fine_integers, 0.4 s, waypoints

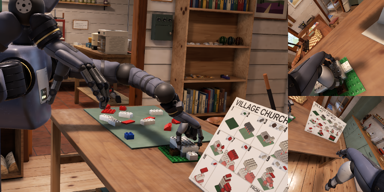R 327 -500 1110, 0 0 -100, 100 0 0, 96, tips 15 -12 123, 21 106 124, 4 106 125, -13 107 122, -28 104 102. L 640 46 843, -1 -2 -100, -95 -32 2, 37, tips 15 -13 124, 16 -84 125, 6 -45 63, -10 -43 56, -22 -42 51. Base. Camera 485 -1348 1295, -1 98 -19, 100 2 5
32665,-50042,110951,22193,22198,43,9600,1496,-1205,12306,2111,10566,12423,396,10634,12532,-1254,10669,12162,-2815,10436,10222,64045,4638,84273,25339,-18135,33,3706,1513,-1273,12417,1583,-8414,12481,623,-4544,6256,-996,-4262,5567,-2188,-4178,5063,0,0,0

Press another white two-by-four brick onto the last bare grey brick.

33050,-50054,110846,22214,22216,-4,9600,1492,-1200,12307,2113,10562,12425,393,10631,12533,-1256,10666,12164,-2816,10434,10224,64126,4726,84413,25543,-18191,48,2213,1902,-5818,10945,2063,-3775,11105,626,-4547,6248,-1008,-4284,5548,-2131,-4129,5100,-4,-1,-1
